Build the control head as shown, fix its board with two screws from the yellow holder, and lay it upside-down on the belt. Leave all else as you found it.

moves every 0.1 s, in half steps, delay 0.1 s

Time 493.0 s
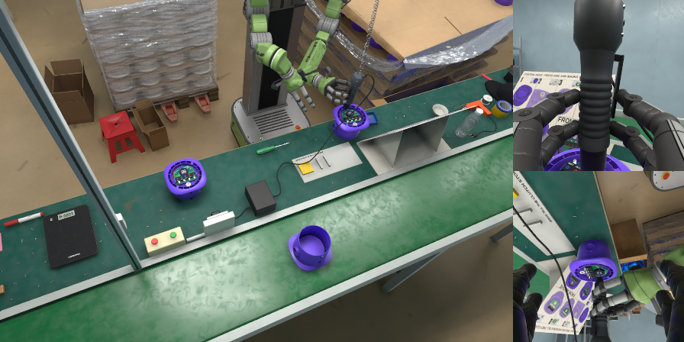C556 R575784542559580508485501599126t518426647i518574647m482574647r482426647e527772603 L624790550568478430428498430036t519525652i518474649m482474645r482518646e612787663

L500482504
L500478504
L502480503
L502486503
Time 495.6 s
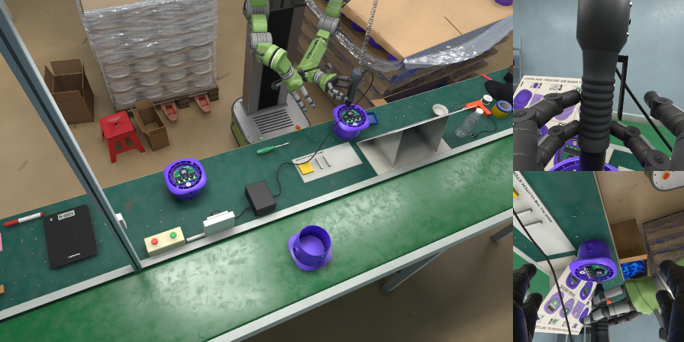C556 R575784542559580508485501599126t518426647i518574647m482574647r482426647e527772603 L624785550568478430428498430067t518557649i518474647m482474645r482518646e612786664

Li500504500
Li500506500
hold
hold
Li500501499
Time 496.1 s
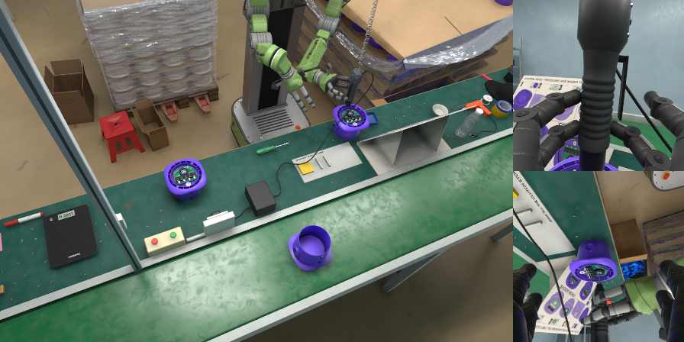C556 R575784542559580508485501599126t518426647i518574647m482574647r482426647e527772603 L624785550568478430428498430066t518557649i518475647m482474645r482518646e612786664

Li500504498
Li500507497
Li500509497
Li500511497
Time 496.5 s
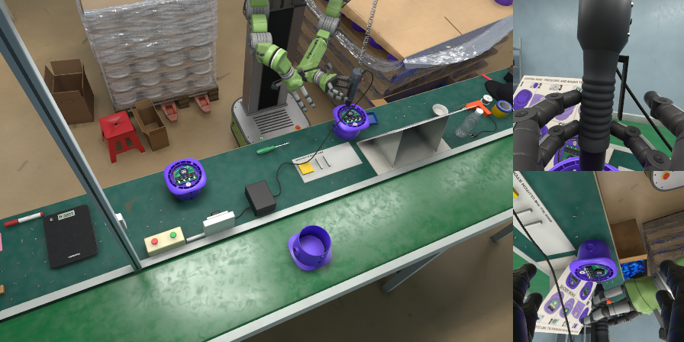C556 R575784542559580508485501599126t518426647i518574647m482574647r482426647e527772603 L624785550568478430428498430066t518557649i518475646m482474645r482518646e612786664

Li500512497
Li500514498
hold
hold
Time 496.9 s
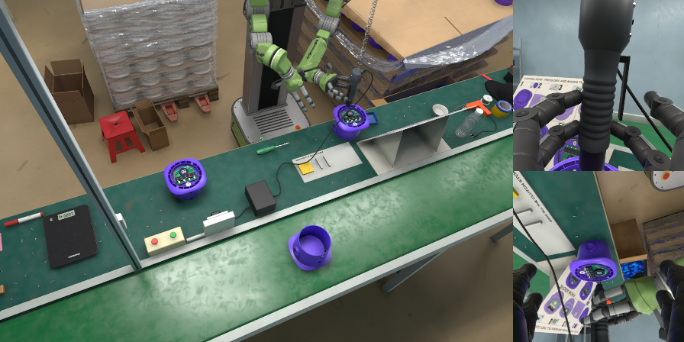C556 R575784542559580508485501599126t518426647i518574647m482574647r482426647e527772603 L624785550568478430428498430064t518557649i518476647m482475645r482519646e612786664

hold
hold
R494504490 L498480497500504500500
R486510474499502503500 L490464485500508500500
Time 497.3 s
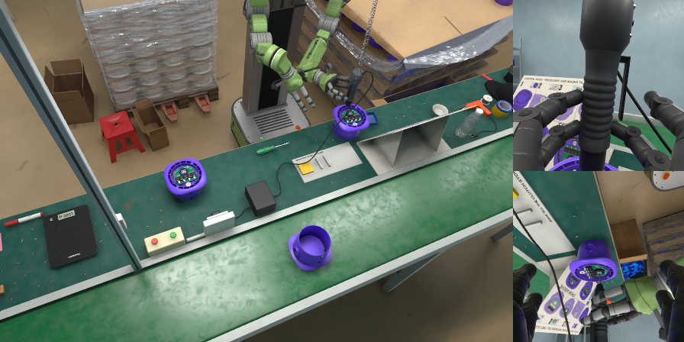C556 R574784541559580508485501599126t518426647i518574647m482574647r482426647e527772602 L624784550567478429427498431064t518557649i518477647m482475645r482519646e612786664

R483512466499504503500 L476472463501518502500i500501498
R482514461499506503500 L465488442504530502500
R480516458499506503500 L461498432506536501500i500502497
R478518455499506503500 L460502430506536501500i500505497
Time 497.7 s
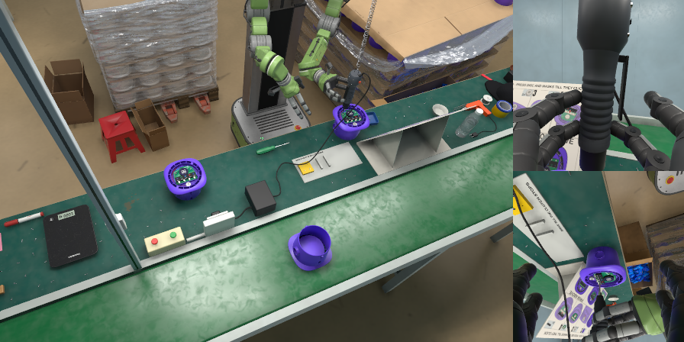C556 R570788532558581506488501599126t518426647i518574647m482574647r482426647e526771596 L617780538553481418416500446066t518557649i518474646m482475645r482519646e611785661

R477518453498508504500 L459504431506536501500i500508497
R477518453498508504500 L458502430507536500500i500510498
R477518453499508503500 L459502429507538500500
R477516453499508503500 L459502429506538501500
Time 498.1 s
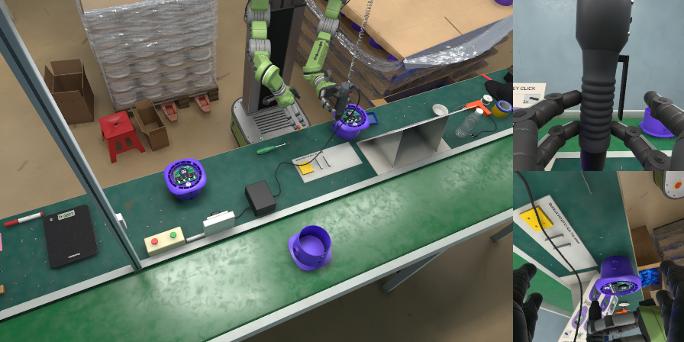C556 R565792521557582504493500600126t518426647i518574647m482574647r482426647e525771589 L607780521530485406405502469065t518557649i518475646m482475645r482519646e610784654

R477518453498506504500 L460504430508538502500i500502501
R477518453498506504500 L460504430508536502500i500504502
R477516453498508504500 L459502429507536500500i500506502
R478516455498508504500 L459504429507538500500i500510501
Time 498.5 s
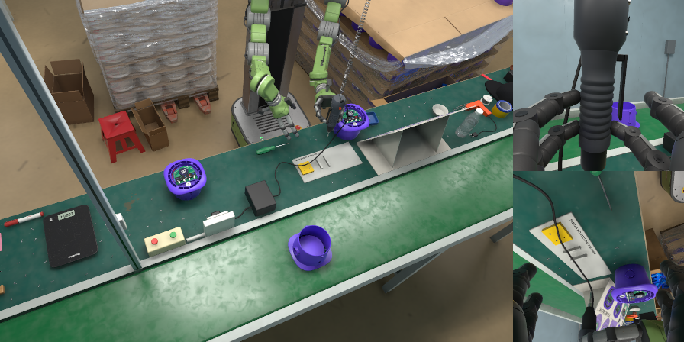C556 R559796510555584501498500600126t518426647i518574647m482574647r482426647e523770582 L597781505504490401400502495067t518557649i518474648m482475645r482519646e609783643

R479516456498506504500 L461504428507538500500i500513498
R480514458499506503500 L462510429509536499500i500515495
R482514464499506503500 L470528441507530500500
R484512468 L478548457506522498500
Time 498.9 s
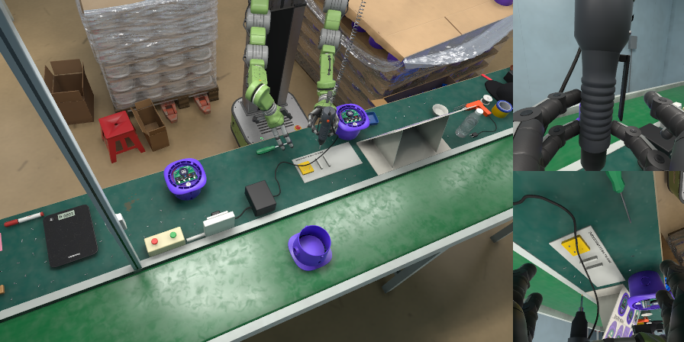C556 R555800501553585499502500600126t518426647i518574647m482574647r482426647e522767576 L588784490480494402402502520065t518557649i518476648m482475645r482519646e609785629

R484510472499504503500 L487562475504514500500i500502498
R487508475498506504500 L494568490i500503497
R489508479 L498572501502502499500
R490506480498504501500 L500568504i500508496
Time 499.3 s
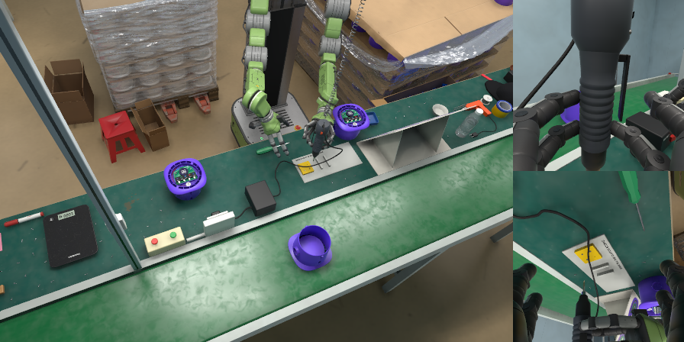C556 R552803494552586497504501600126t518426647i518574647m482574647r482426647e521765572 L585798487474495404404502526067t518557649i518474646m482475645r482519646e609786623

R490506480e497500481 L502560503i500511497e499490487
R493506481498504501500e497506481 L503548501i500513498e500494488
R493504485e499504487 L502532499e498490482
Re500502493 Le499488487
